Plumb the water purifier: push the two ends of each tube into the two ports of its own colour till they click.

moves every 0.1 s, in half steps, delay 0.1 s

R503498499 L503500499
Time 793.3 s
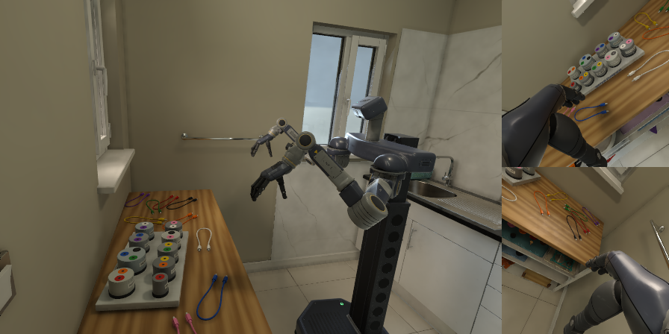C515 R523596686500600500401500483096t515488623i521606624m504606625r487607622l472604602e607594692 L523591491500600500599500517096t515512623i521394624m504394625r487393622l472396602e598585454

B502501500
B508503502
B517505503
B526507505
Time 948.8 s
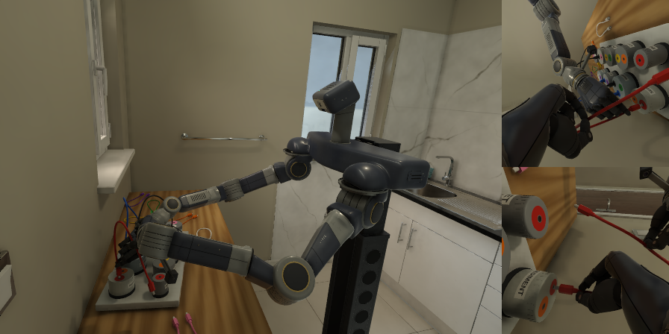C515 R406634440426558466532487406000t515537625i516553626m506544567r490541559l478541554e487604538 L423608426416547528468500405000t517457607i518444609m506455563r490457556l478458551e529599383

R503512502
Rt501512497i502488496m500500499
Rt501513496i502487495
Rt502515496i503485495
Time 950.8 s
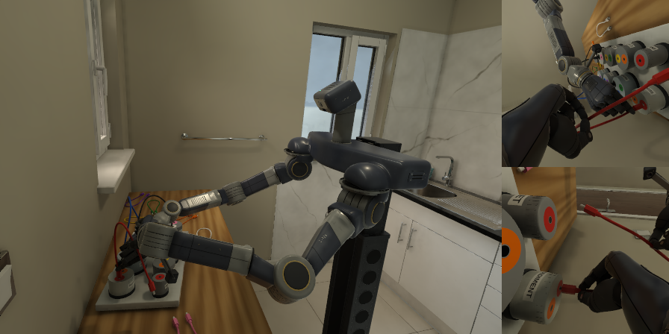C515 R406637440425556465532485407000t512540624i516554626m506545563r490543556l478542551e489608536 L423607426416547528468500405000t517457607i518444609m506455563r490457556l478458551e529599383

R501538510
R499536513
R496534519
R495534520
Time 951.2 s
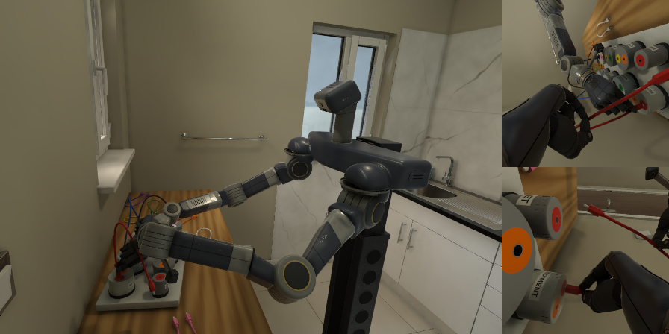C515 R406639441425556464533484407000t505541623i516554626m506545563r490543556l478542551e489610536 L423607426416546528468500405000t517457607i518444609m506455563r490457556l478458551e529599383

hold
hold
R496538511
R497540510
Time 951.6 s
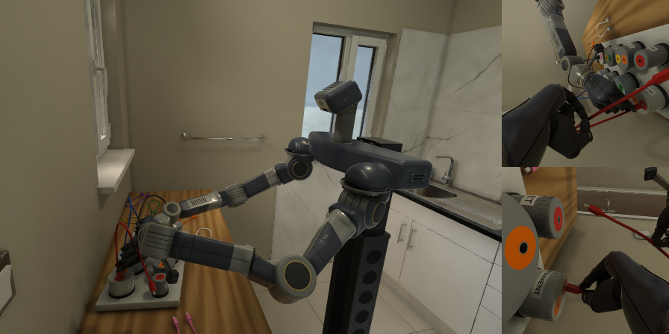C515 R406639441425556464533484407000t505542623i516555627m506545563r490543556l478542551e490610536 L423607425416546528468500405000t517457607i518444609m506455563r490457556l478458551e529599383

R500542504
R500542500
R501542503
hold
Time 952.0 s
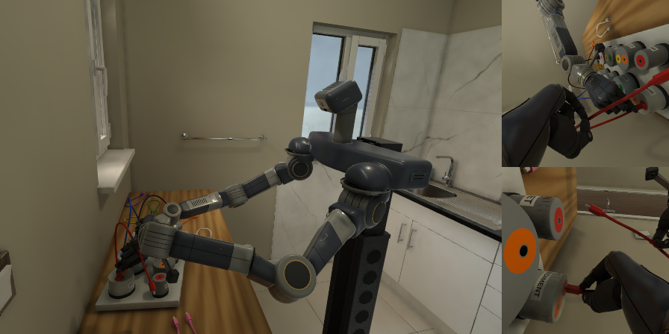C515 R407640441425555464533484407000t504542623i516555627m506545563r490543556l478542551e490610535 L423607426416546528468500405000t517457607i518444609m506455563r490457556l478458551e529599383

R498534508
hold
R498532508e498498496
R497522505e496492500
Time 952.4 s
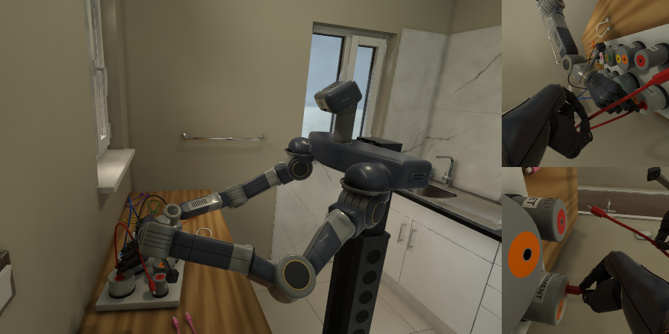C515 R407640440425556464533484407000t504542622i516555626m506545563r490543556l478542551e490610535 L423607426416546528468500405000t517457607i518444609m506455563r490457556l478458551e529599383

R499512502
R500502500
R500492500
R502492501
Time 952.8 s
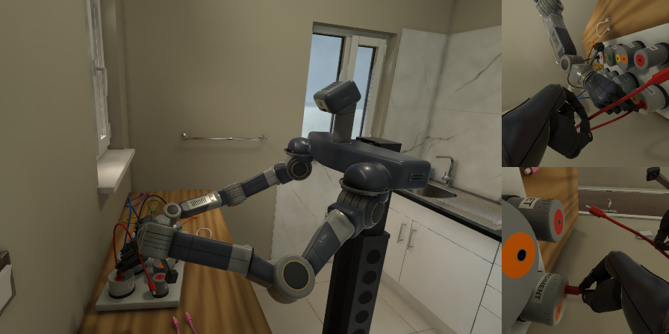C515 R407640440426557465532485407000t505542623i517554626m506545563r490543556l478542551e489608536 L423608426416547528468500405000t517457607i518444609m506455563r490457556l478458551e529599383

hold
hold
hold
hold
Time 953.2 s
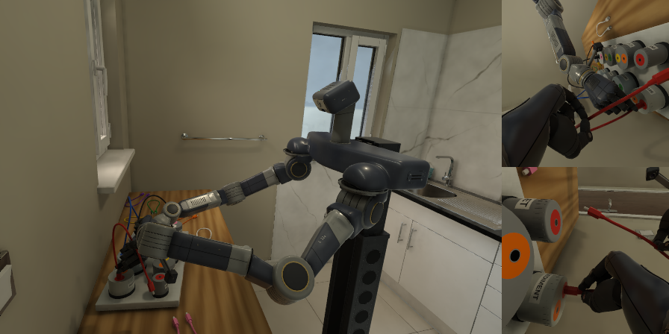C515 R407639440426558466532485406000t507542623i517553626m506545563r490543556l478542551e488608537 L423608426416547528468500405000t517457607i518444609m506455563r490457556l478458551e529599383

Rt510517493i503478490m500500501
Rt509502499i500494497m500499505r500498503l500499501
Rt508487501i497515500m500499506r500497507l501498505
Rt508483501i498517499m500498508r500498509l501498508
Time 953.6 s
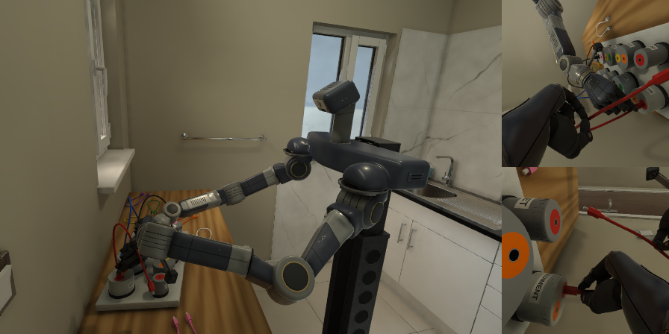C515 R407639440426558466532486406000t508540623i517554626m506544566r490542558l478541552e488608537 L423608426416547528468500405000t517457607i518444609m506455563r490457556l478458551e529599383

Rt507482501i498518499m500500507
Rt502490500i499509499
Rt500497500i499502500m500500502
Ri500499500m500500501
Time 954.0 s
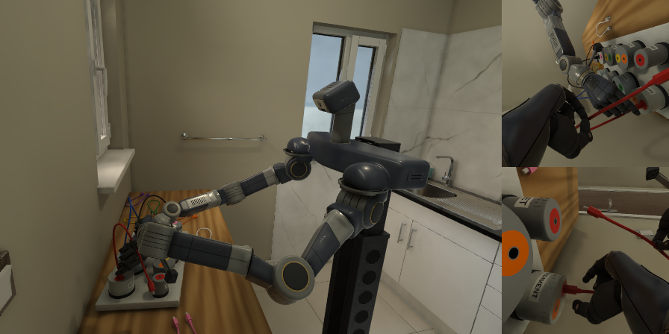C515 R407639440426558466532486406020t516522624i515571625m507544573r490540566l479539559e488607537 L423608426416547528468500405000t517457607i518444609m506455563r490457556l478458551e529599383

R517492507
R540482518
R561466530e504486569 L503498506499496497500
R574450536e502470580 L502496513500488493500
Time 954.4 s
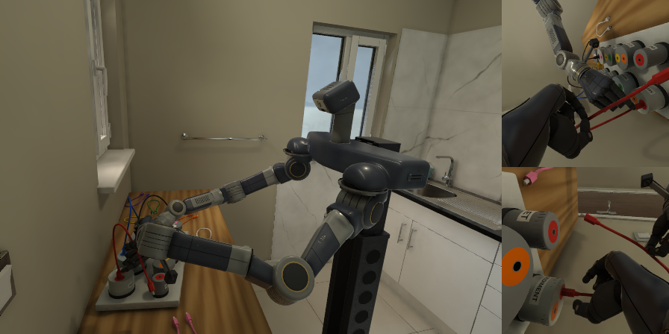C515 R412637442426558466532486406019t515523624i515570625m507543574r490540566l479539559e489607542 L423608426416547528468500405000t517457607i518444609m506455563r490457556l478458551e529599383

R578440538e503460578 L500494516501478487500
R577434535e506458570 L498492520501470482500
R573432533501498498500e507460560 L498492524501466482500
R573432530503498495500 L498492524499464481500
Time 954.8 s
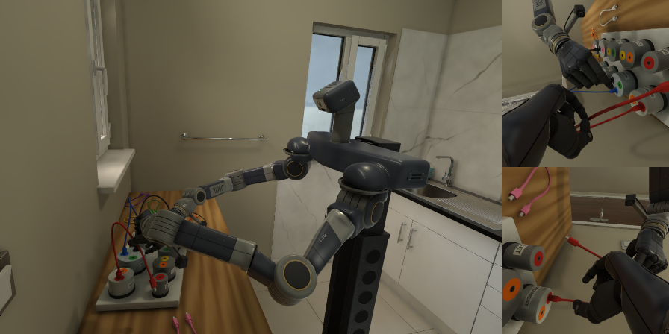C515 R428624450426558466532486406019t515523624i515570625m507543574r490540566l479539559e490599559 L422607429418556513486503401000t517457607i518444609m506455563r490457556l478458551e530598382

R568440523509494484500 L496492523500464479500
R561450510518490469500 L495492525503464479500
R548468497526486459500 L495492525502462480500
R536482486529484454500 L496492523500464479500
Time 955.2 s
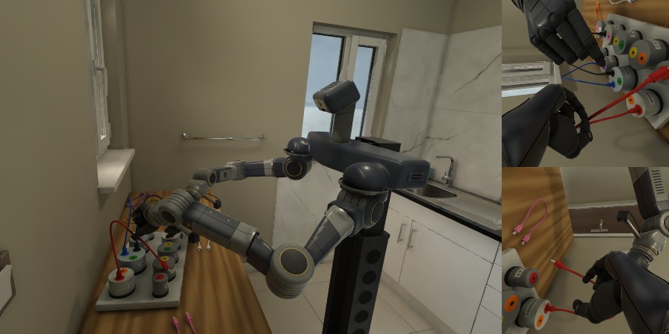C515 R444613454441575469536490407019t515523624i515570625m507543574r490540566l479539559e488586565 L421606434428569489517503402000t517457607i518444609m506455563r490457556l478458551e527589381

R526490483527484458500e466454439 L495494520501468482500e473452515
R521494484523486465500e473462443 L495494516502474485500
R515494490514490476500e483478458 L499494509501484491500
Re493494480 L504496505
